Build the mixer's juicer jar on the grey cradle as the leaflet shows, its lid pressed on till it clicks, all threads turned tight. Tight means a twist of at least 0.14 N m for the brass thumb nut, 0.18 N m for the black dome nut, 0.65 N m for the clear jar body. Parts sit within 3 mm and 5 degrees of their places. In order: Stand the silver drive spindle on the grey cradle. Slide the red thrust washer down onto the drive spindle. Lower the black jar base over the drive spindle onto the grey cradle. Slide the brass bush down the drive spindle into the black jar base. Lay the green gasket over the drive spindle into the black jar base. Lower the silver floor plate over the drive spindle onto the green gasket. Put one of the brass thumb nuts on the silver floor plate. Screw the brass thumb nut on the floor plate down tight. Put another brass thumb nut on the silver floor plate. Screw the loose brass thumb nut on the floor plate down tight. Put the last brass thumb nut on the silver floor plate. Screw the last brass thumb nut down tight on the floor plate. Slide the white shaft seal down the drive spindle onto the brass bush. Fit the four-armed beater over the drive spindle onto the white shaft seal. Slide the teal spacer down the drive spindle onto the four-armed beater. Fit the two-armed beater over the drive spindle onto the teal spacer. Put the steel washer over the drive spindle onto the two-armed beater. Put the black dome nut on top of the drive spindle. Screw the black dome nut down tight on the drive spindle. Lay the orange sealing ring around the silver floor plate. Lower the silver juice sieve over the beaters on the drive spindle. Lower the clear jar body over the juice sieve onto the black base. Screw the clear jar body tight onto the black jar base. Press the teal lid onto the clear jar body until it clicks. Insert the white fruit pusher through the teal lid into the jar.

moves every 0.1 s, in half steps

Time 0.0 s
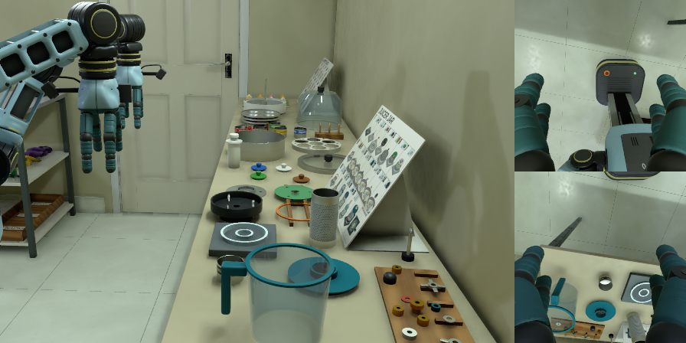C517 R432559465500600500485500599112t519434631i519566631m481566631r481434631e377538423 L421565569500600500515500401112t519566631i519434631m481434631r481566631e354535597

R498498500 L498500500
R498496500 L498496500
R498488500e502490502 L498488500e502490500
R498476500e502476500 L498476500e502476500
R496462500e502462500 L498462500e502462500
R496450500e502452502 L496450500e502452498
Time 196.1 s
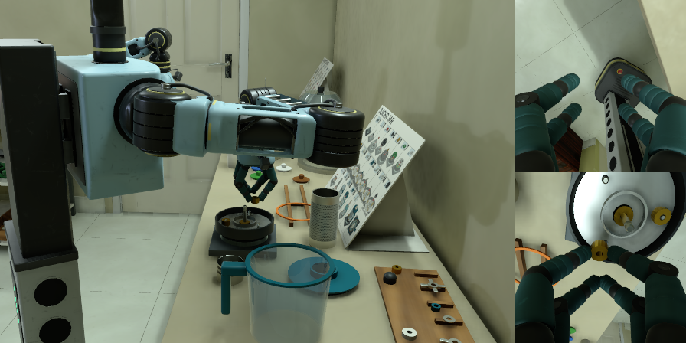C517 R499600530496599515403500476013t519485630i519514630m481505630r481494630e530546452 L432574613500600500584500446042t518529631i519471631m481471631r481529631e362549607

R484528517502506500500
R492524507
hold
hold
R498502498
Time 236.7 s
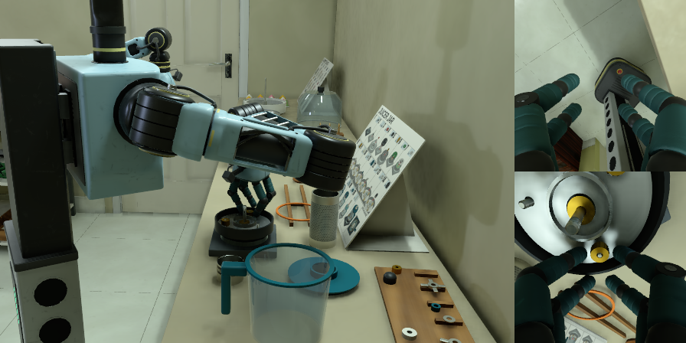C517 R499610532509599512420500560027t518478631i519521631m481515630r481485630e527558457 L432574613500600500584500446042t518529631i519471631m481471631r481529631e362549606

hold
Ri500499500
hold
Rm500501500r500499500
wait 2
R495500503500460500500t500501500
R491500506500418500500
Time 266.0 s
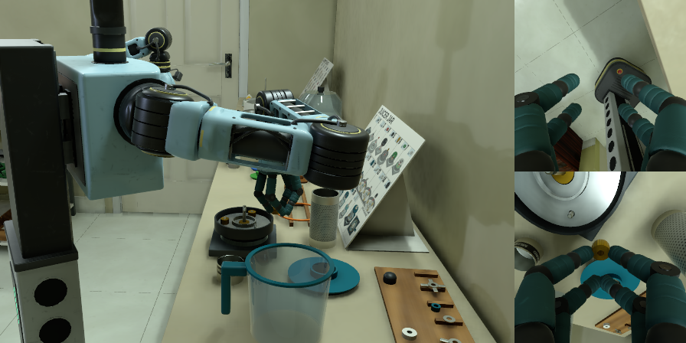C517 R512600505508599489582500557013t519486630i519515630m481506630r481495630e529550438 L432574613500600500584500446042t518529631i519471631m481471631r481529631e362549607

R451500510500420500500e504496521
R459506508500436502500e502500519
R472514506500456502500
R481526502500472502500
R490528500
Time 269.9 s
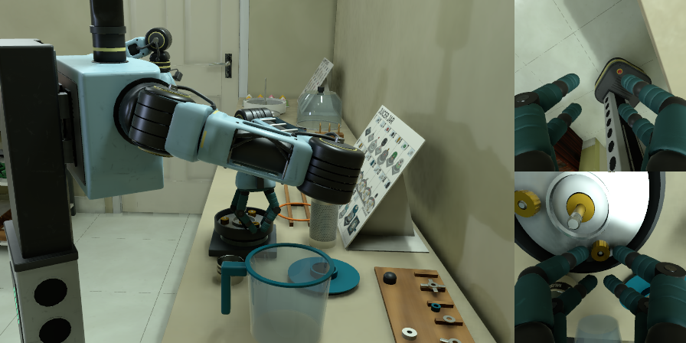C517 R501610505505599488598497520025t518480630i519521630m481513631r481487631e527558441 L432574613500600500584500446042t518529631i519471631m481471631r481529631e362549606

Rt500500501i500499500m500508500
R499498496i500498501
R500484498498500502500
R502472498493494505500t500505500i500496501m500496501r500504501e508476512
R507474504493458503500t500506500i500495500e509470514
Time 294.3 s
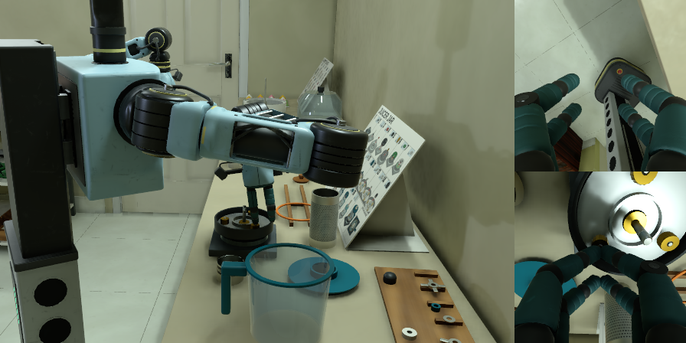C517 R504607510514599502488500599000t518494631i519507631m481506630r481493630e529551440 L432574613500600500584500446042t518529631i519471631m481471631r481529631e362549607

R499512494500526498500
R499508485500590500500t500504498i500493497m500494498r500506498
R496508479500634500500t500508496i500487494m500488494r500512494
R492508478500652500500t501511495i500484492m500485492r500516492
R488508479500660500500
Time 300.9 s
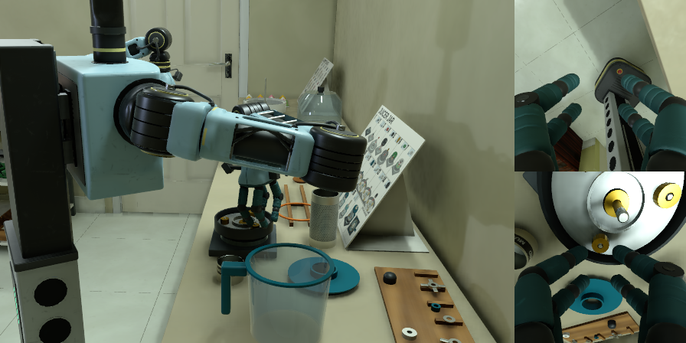C517 R504607507513599492556500583024t518480631i519520631m481520631r481480631e529553442 L432574613500600500584500446042t518529631i519471631m481471631r481529631e362549607

R498516500
R498522500
R498520498
R498512498t500505500i500494500m500495500r500506500
hold
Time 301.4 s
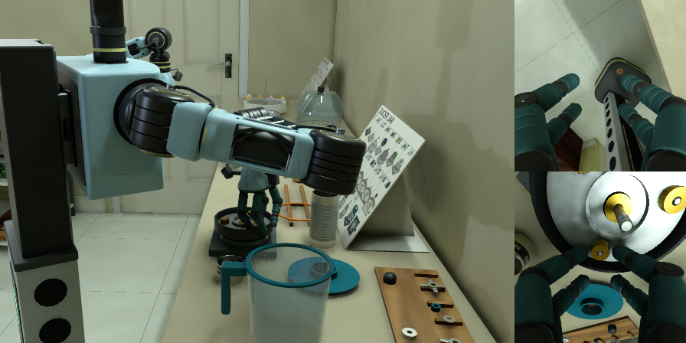C517 R504610507513599492556500583022t518481631i519519631m481519631r481481631e528554442 L432574613500600500584500446042t518529631i519471631m481471631r481529631e362549607

Rt500505500m500495500r500506500
Rt500505500i500499500m500495500r500506500
Rt500499500m500495500r500506500
Rm500495500r500506500
R500500498m500495500r500506500
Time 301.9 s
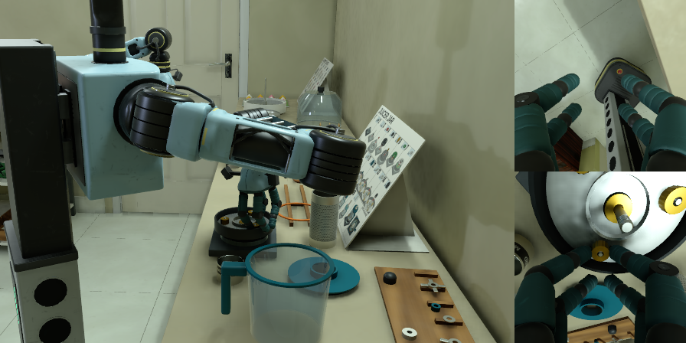C517 R504610507513599492556500583016t518484631i519516632m481511631r481490631e528555442 L432574613500600500584500446042t518529631i519471631m481471631r481529631e362549607

Rm500495500r500506500
Rm500495500
Rt500501499i500497499m500499499r500502499
Rt500509497i500486495m500488494r500513493
Rt500505500i500494500m500496500r500502499
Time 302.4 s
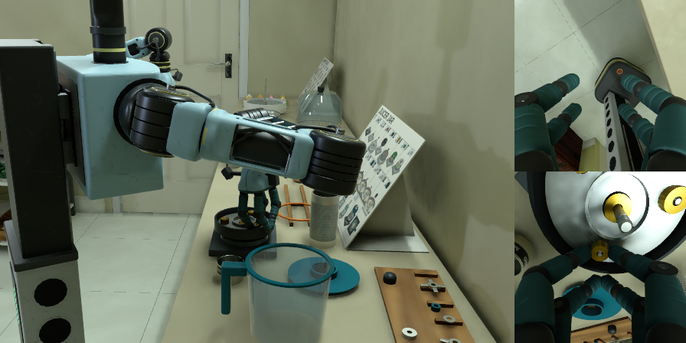C517 R504610507513599492556500583014t518485630i519515631m481507630r481495631e528555442 L432574613500600500584500446042t518529631i519471631m481471631r481529631e362549607

Rt500502499i500494498m500495498r500506497
Rt500508496i500484493m500485492r500516492
Rt500516492i500473485m500474483r500527483
Rt500518492i500472484m500472482r500529481
R497498497500510500500t500518492
R497498495500524500500
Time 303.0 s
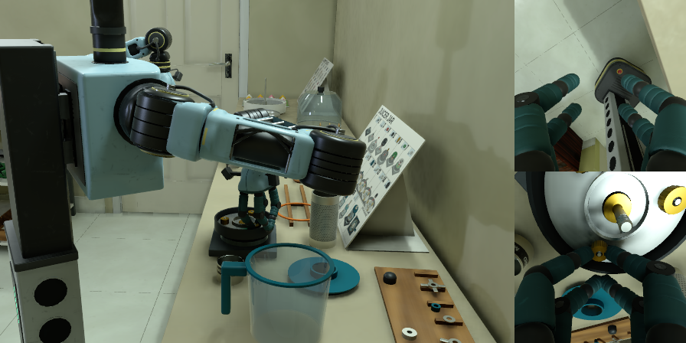C517 R504610507513599492557500582009t518486630i519512631m481506631r481496631e528555442 L432574613500600500584500446042t518529631i519471631m481471631r481529631e362549607

R495500495500542500500
R493500492500554500500m500471481
R491500492500560500500
R491500492500562500500e500502502
R493500494500562500500
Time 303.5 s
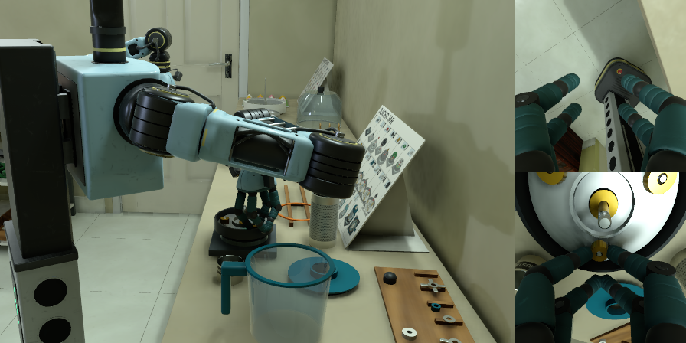C517 R502610506509599488581500558012t518485630i519513631m481506631r481496631e528556443 L432574613500600500584500446042t518529631i519471631m481471631r481529631e362549607

R493500494500560500500
R493500496500554500500
R495500497500544500500
R495500497500532500500
hold
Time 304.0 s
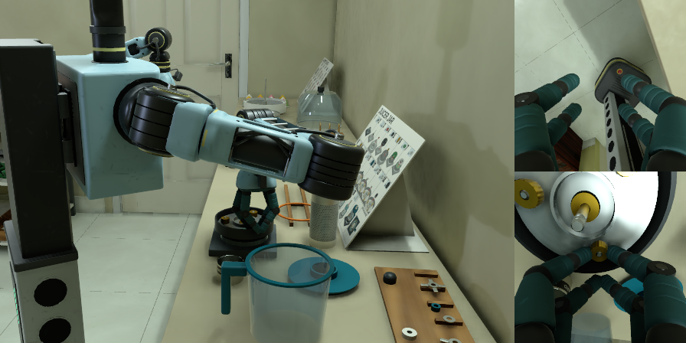C517 R501610506504599485596500526012t518485630i519513631m481506631r481496631e528557443 L432574613500600500584500446042t518529631i519471631m481471631r481529631e362549606

hold
R500500498500504500500
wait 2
Rt501510496i500484493m500484492r500516492
Rt500501500i500501500m500500501r500499500
Rt500498500i500502500m500502500r500498500
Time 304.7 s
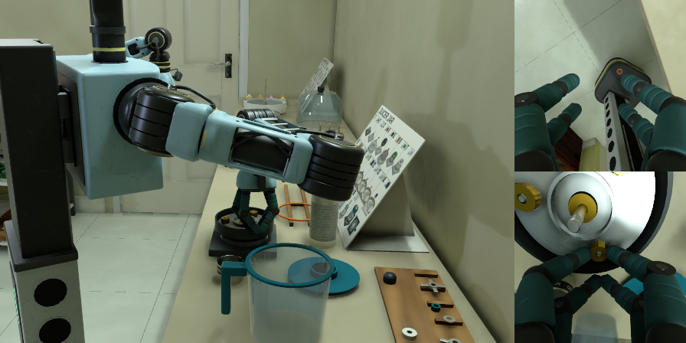C517 R501610506503599485597500523014t517484631i519514631m481507631r481495631e528557443 L432574613500600500584500446042t518529631i519471631m481471631r481529631e362549607

Rt500496500i500504500m500504500r500496500
Rt501493500i500507500m500513499r500488500
R498500498t501495500i500506500r500487500
Rt501500500i500504500r500489500
hold
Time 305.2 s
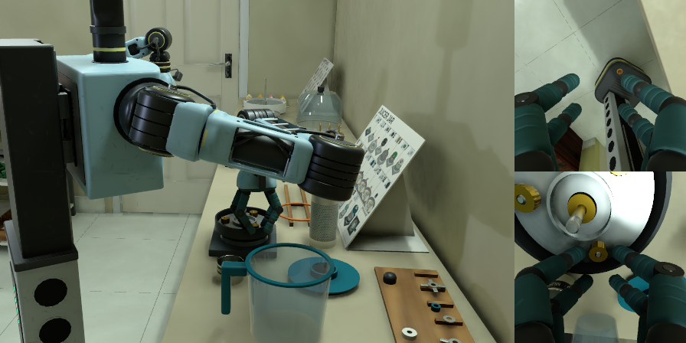C517 R501610506503599485597500523027t518477631i519520631m481518631r481484632e528557443 L432574613500600500584500446042t518529631i519471631m481471631r481529631e362549606

Rt500502500
hold
hold
R502500498500462500500t500501500i500499500
R508500500500424500500m500499500
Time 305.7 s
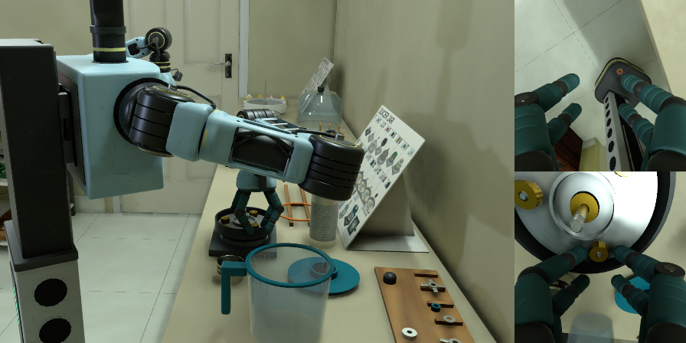C517 R501610506505599486595500532024t518480631i519521631m481520631r481480631e528557443 L432574613500600500584500446042t518529631i519471631m481471631r481529631e362549606

R510500502500394500500
R511500504500390500500t500505500i500495500m500495500r500506500
R507500504500418500500
Rt500505500i500495500m500495500r500506500
R502500500500482500500t500499500i500495500m500495500r500506500
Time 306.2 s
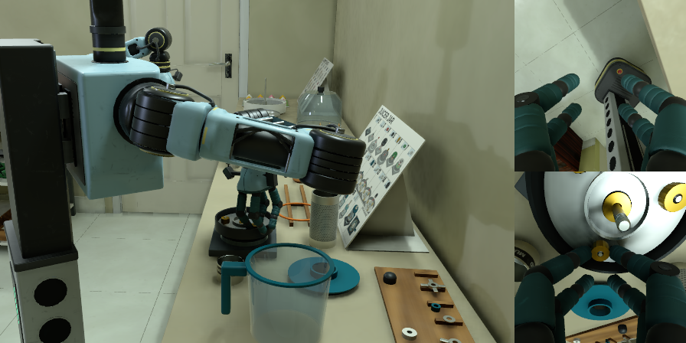C517 R503610507512599490562500578015t518485631i519516631m481515631r481486631e528554443 L432574613500600500584500446042t518529631i519471631m481471631r481529631e362549606

Ri500495500m500495500r500506500
Rt500498500i500495500m500495500r500506500
Ri500495500m500495500r500506500
Ri500495500m500495500r500506500
Ri500499500m500495500
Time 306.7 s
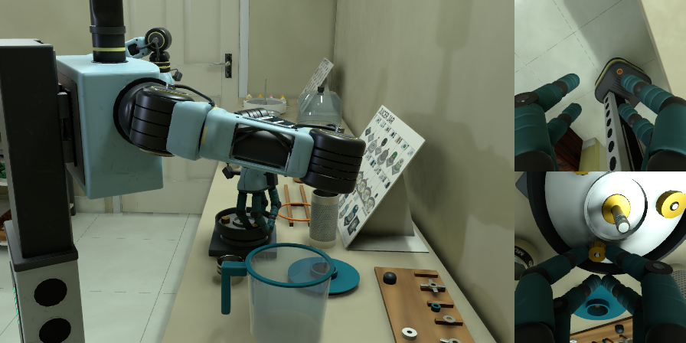C517 R503610507512599491561500579014t518481631i519511632m481508631r481494632e528554443 L432574613500600500584500446042t518529631i519471631m481471631r481529631e362549606

Rt500501500m500495500
Rt500508497i500488495m500490495r500512494
Rt500516494i500476488m500480488r500522487
R498500498500502500500t500521491i500469482m500473482r500529480
R499500496500510500500
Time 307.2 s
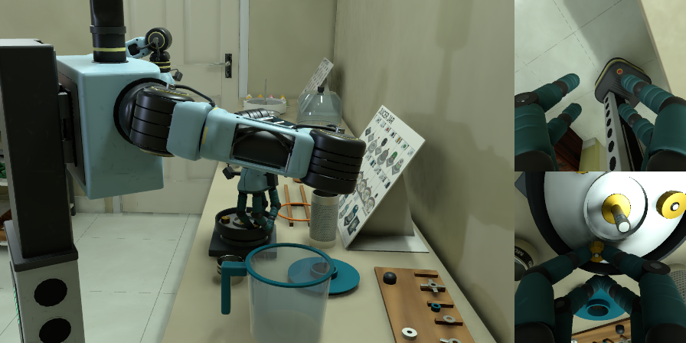C517 R503610507512599491562500579007t518485630i519508630m481505630r481497631e528554443 L432574613500600500584500446042t518529631i519471631m481471631r481529631e362549607

R497500495500522500500m500475483r500527481
R495500495500532500500
R495500495500538500500t501518492
R495500495500540500500
R495500495500540500500
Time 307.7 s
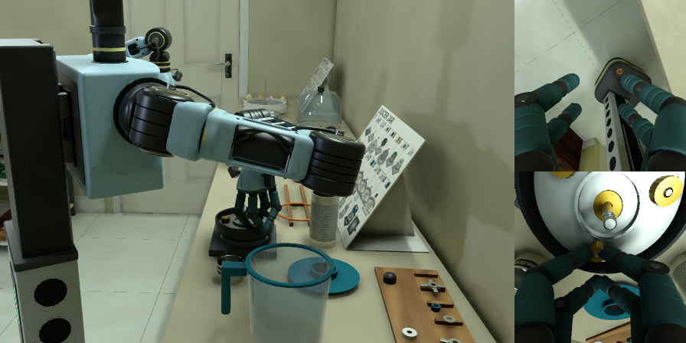C517 R502610506509599488578500563006t518485630i519507630m481503629r481496631e528555443 L432574613500600500584500446042t518529631i519471631m481471631r481529631e362549606

R495500497502534498500
R497500497502526498500
R497500497500516500500m500480487r500529480
R498498498500510500500
R500500498500504500500
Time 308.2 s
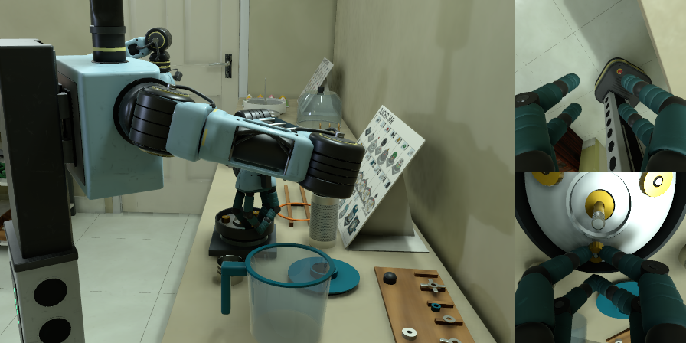C517 R502610506507599487586500550006t518484630i519507630m481500626r481494632e528556443 L432574613500600500584500446042t518529631i519471631m481471631r481529631e362549606

R500500498
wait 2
Rt500510496i500485493m500490495r500517491
Rt500501500i500499500m500501500r500501500
Rt500498500i500503500m500502500r500498500
Rt500496500i500505500m500505500r500496500
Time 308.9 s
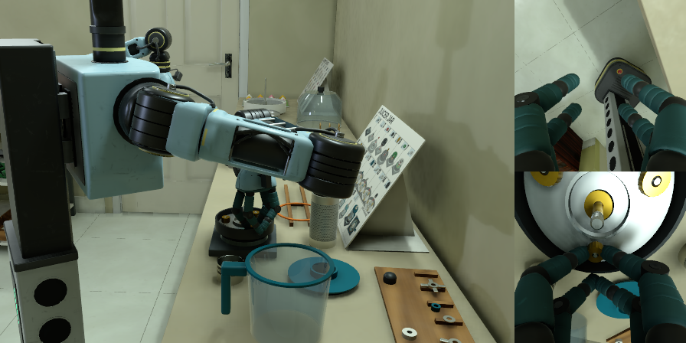C517 R502610506508599487586500550010t518482631i519508631m481501627r481492633e528556443 L432574613500600500584500446042t518529631i519471631m481471631r481529631e362549607

Rt500492500i500512500m500514503r500486499
Rt500492500i500511500m500516503
Rt500497500m500514503r500491498
Rt500502500m500509502
Rt500504500m500506501
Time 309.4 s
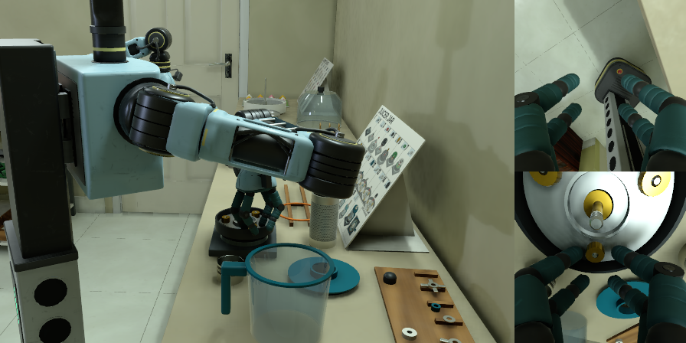C517 R502610506508599487587500550028t518475631i519519631m481516630r481480632e528556443 L432574613500600500584500446042t518529631i519471631m481471631r481529631e362549606

Rt500504500m500503501
Rt500503499i500493498m500495499r500507498
Rt500507498i500486496m500487496r500515496
Rt500509497i500483494m500483494r500518494
Rt500500501i500506502m500506502r500495502
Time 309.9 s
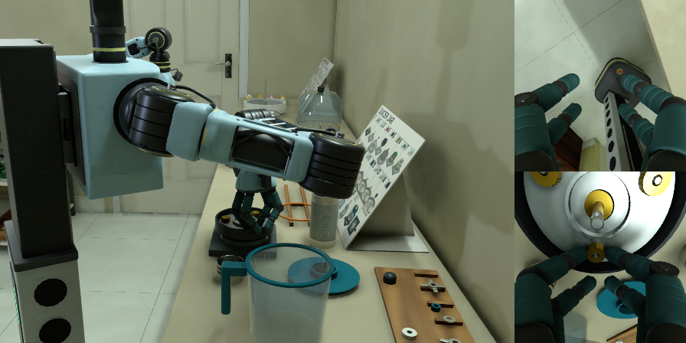C517 R502610506508599487586500550014t518481630i519511628m481509628r481491628e528556443 L432574613500600500584500446042t518529631i519471631m481471631r481529631e362549606

Rt501497501i500513503m500513503r500487503
Rt501496502i500514503m500514504
Rt500498500i500507501
Rt500499500i500502500
hold
Rm500501500
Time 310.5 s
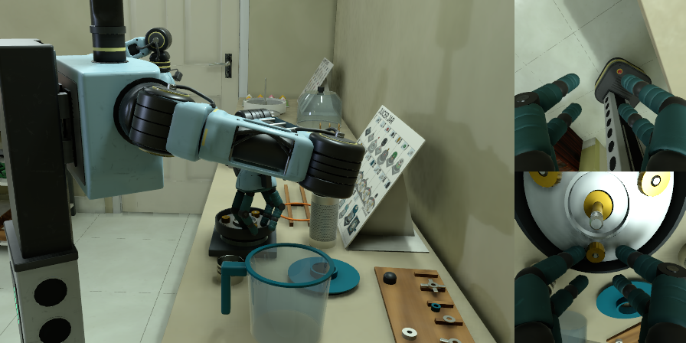C517 R502610506508599487587500550030t519477631i519523631m481522631r481478631e528556443 L432574613500600500584500446042t518529631i519471631m481471631r481529631e362549606

hold
hold
hold
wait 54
R498484498
R498466498
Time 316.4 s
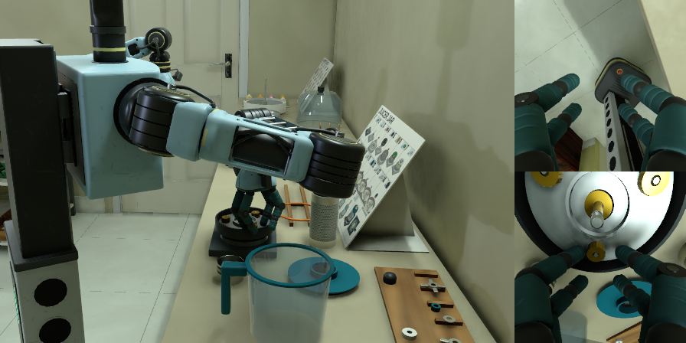C517 R502609506507599487587500550030t519477631i519523631m481522631r481478631e528556443 L432574613500600500584500446042t518529631i519471631m481471631r481529631e362549606

R498446498e507464504
R498438498e509450504
R500442498e507452506
R500454498
R498470498
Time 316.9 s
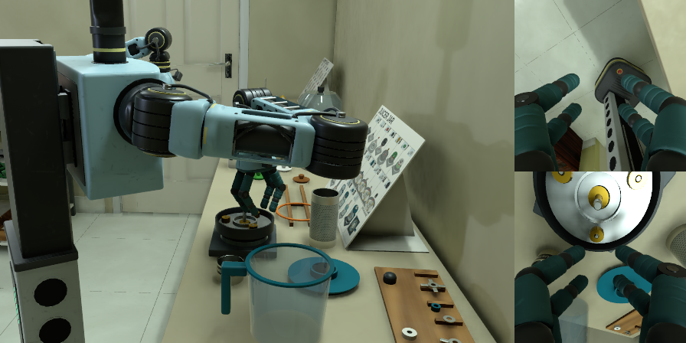C517 R502598506508599487586500550030t519477631i519523631m481522631r481478631e529548443 L432574613500600500584500446042t518529631i519471631m481471631r481529631e362549607

hold
hold
hold
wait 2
Rt500494502i500506502m500506502r500493502
Rt500480504i500520504m500520504r500479504
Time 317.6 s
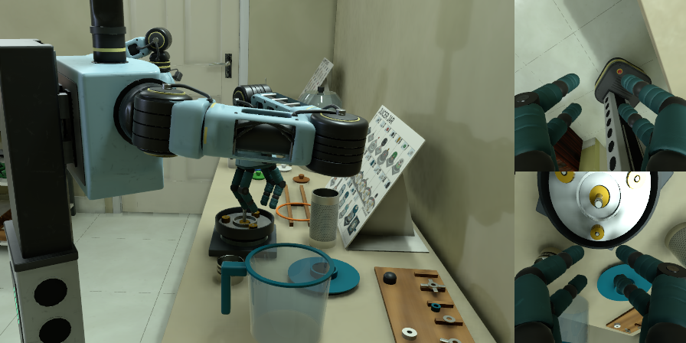C517 R502597506508599487587500550036t519474632i519526632m481525632r481475632e530547444 L432574613500600500584500446042t518529631i519471631m481471631r481529631e362549607

Rt500467502i500534502m500533502r500467502
Rt500466498i500537498m500536498r500465499
Rt500475496m500527496r500473496
Rr500484497
Rt500495499
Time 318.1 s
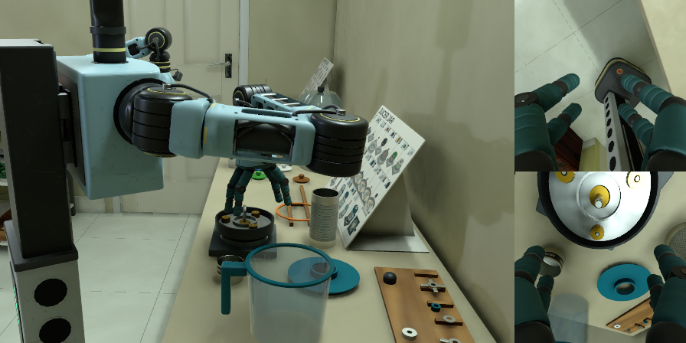C517 R502597506508599487587500550112t519434631i519564631m481564631r481436631e530547444 L432574613500600500584500446042t518529631i519471631m481471631r481529631e362549607

hold
R501496496
R501482494m500501500e500480498
R504466491500502500500t500506500i500494500m500494500r500506500e502462490
R515456477500508500500t500512500i500488500m500488500r500512500e500460471
R529454459502516500500t500511500i500488500m500488500r500511500e493470445
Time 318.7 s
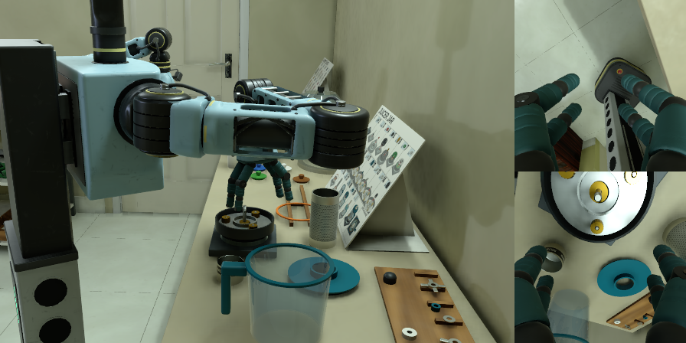C517 R503593505508599487587500549104t519440632i519560631m481560631r481439632e530543442 L432574613500600500584500446042t518529631i519471631m481471631r481529631e362549607

R547468434502524500500t500511500i500489500m500489500r500511500e484484411
R564482413503532503500t500511500i500489500m500489500r500511500e468494383
R576494395503538503500t500511498i500489496m500488496r500511499e455500366
R582498387504542501500t500510491i500489491m500489490r500511493e439500362
R582498383502544500500t500514484i500485484m500485484r500512487e430498368
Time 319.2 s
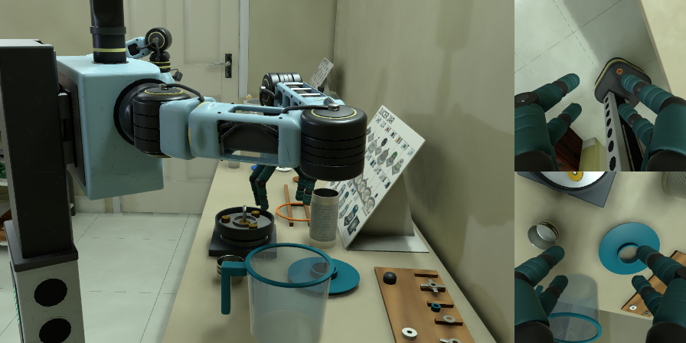C517 R515589489503599489596500529069t519458629i519543628m481542628r481456630e523541419 L432574613500600500584499446042t518529631i519471631m481471631r481529631e362549606

R585500381502546500500t500515484i500485484m500485484r500516483
R585500381500546500500t500512487i500488487m500488487r500513485
R585500379500544498500t500509492i500491491m500491491r500510489
R585500379500544498500t500508496i500492495m500492495r500508493
R585500379500544498500t500502498i500496497m500498498r500507496
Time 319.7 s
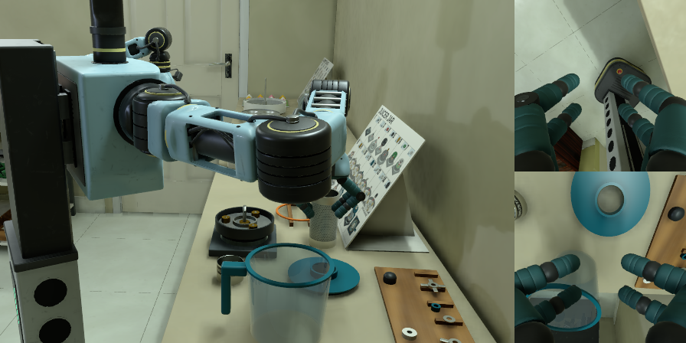C517 R532589465499600490600500498033t519476610i519525610m481525610r481474611e507541398 L432574613500600500584499446042t518529631i519471631m481471631r481529631e362549607

R585500379498544500500t500503499m500497499r500503498
R585500379498544500500i500497499m500497499r500503499
R585500379498546498500t500503498i500497498m500496498r500503498
R585506381498544498500t500501500i500499500m500499500r500501500
R579522388498542498500i500499500m500499500r500501500
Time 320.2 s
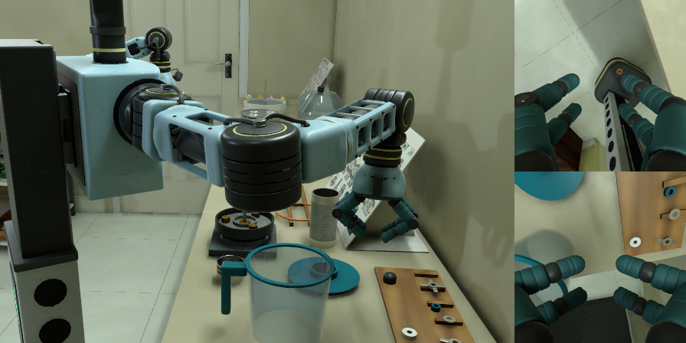C517 R550589441496600492595501467025t519480608i519521608m481521608r481479608e498541391 L433574613500600500584500446042t518529631i519471631m481471631r481529631e362549607

R570542401498538498500
R556572422498530498500
R541596443498520498500
R524610466497512497500
R510608482
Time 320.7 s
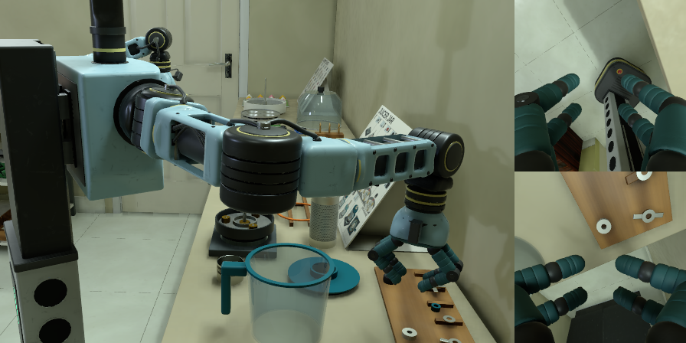C517 R561604426494600492586501449025t519479609i519521609m481520609r481479609e499542392 L433574613500600500584500446042t518529631i519471631m481471631r481529631e362549607

R501592494498502498500
R498572498
R498550500
R498532500
R498518500
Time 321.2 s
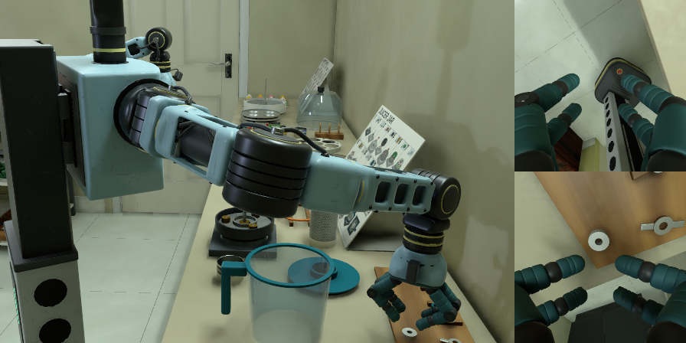C517 R562617425494599491586500449025t519479609i519521609m481520609r481479609e500543393 L433574613500600500584500446042t518529631i519471631m481471631r481529631e362549607

hold
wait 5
R498498502
hold
hold
hold
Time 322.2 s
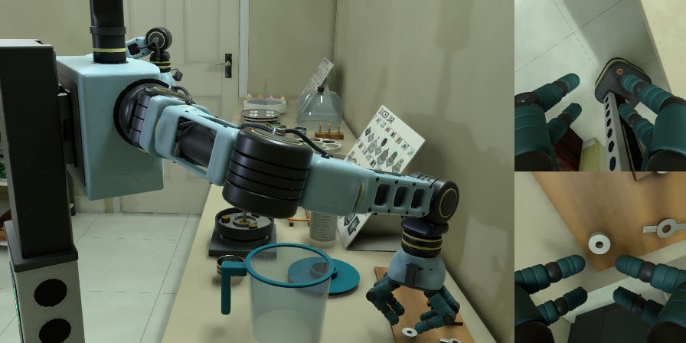C517 R561619425495600491586500449025t519479609i519521609m481520609r481479609e501543393 L433574613500600500584500446042t518529631i519471631m481471631r481529631e362549607

R498512502
R498526502
R498534500
R498534500
R498528500
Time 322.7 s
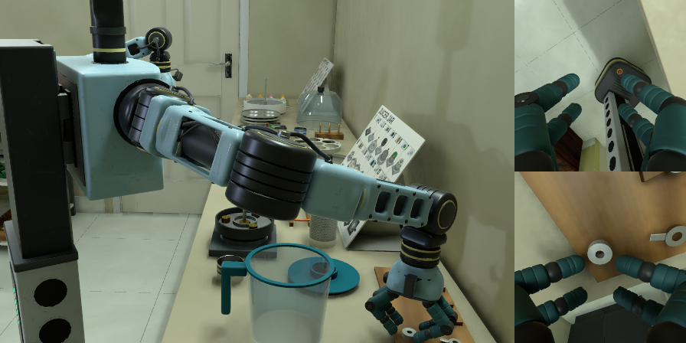C517 R561624426495599491586500449025t519479609i519521609m481520609r481479609e502544394 L433574613500600500584500446042t518529631i519471631m481471631r481529631e362549607

R498520500
R498512500
hold
hold
hold
Rt500505500i500495500m500495500r500505500
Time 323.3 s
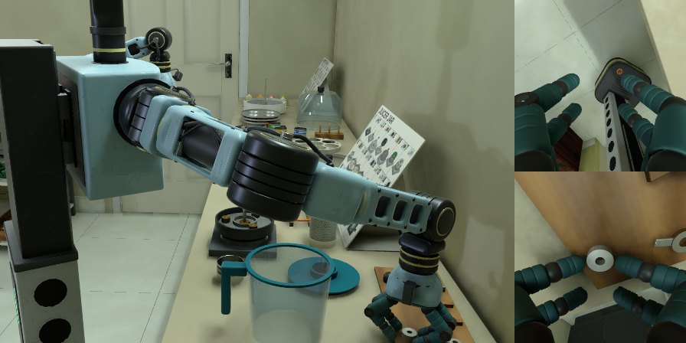C517 R561626426495600491586500449025t519479609i519521609m481520609r481479609e502545394 L433574613500600500584500446042t518529631i519471631m481471631r481529631e362549607

hold
Rt500505500
Rt500505500i500495500m500495500r500505500
Rt500500499i500501500m500495500r500505500
Rt500499499i500501500
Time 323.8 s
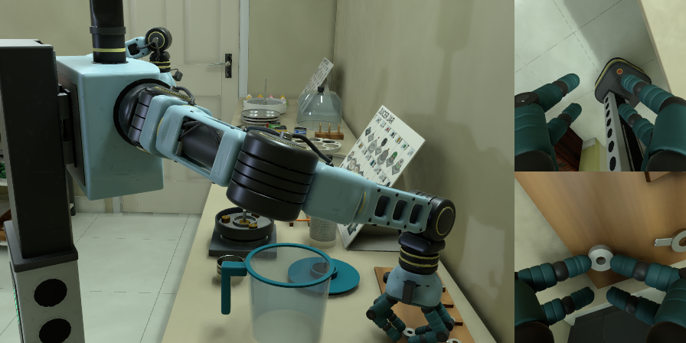C517 R561626426495600492586500449016t519485609i519517609m481513609r481487609e502545394 L432574613500600500584500446042t518529631i519471631m481471631r481529631e362549607

Rm500495501r500505501
Rm500495500r500505500
Rm500495500r500505500
Rm500495500r500505500
Ri500499499m500499499r500501499
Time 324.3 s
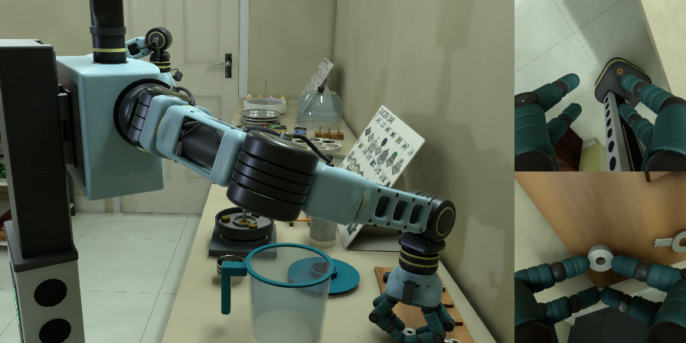C517 R561626426495600492586500449017t519484609i519517609m481507609r481493609e502545394 L433574613500600500584500446042t518529631i519471631m481471631r481529631e362549607

Rt500502499i500496498m500498498r500502498
R498496500m500498497r500502497
R498488500t500503499i500496499m500497498r500503498
R498480500i500497499
R498472500i500497499m500497498r500503498
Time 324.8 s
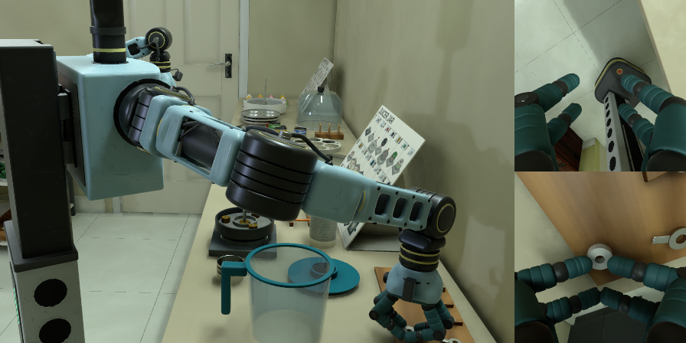C517 R561625426495600492586500449012t519486608i519514608m481506608r481494608e502544394 L433574613500600500584500446042t518529631i519471631m481471631r481529631e362549607

R498470500t500502499i500496498m500496498r500504498
R498472500t500503499m500495497r500505497
R498478500t500504498i500495498
Ri500495497m500495497r500505497
hold
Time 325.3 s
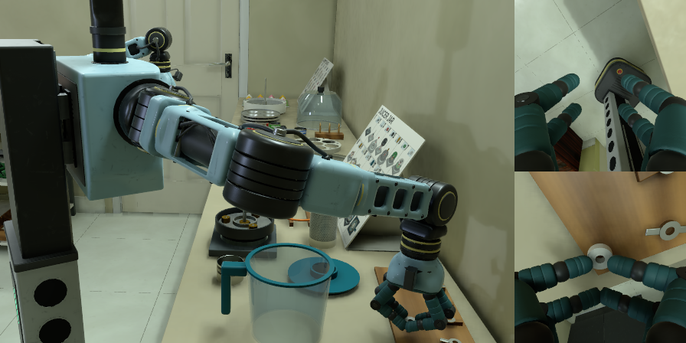C517 R561620426495600492586500449011t519486608i519514608m481506608r481494608e501544393 L433574613500600500584500446042t518529631i519471631m481471631r481529631e362549607

hold
hold
R498480500
R498460502
R492432509
R486414519
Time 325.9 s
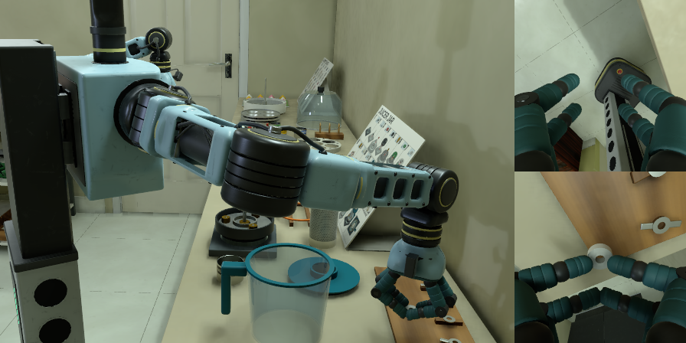C517 R561615426495600492586500449011t519486608i519514608m481506608r481494608e500543392 L433574613500600500584500446042t518529631i519471631m481471631r481529631e362549607

R473410541
R458418565
R442442590498500502500t500502499i500496498m500494496r500506496
R432464606t500501500i500498500
R424480617498500502500t500502503i500499504m500498501r500502501
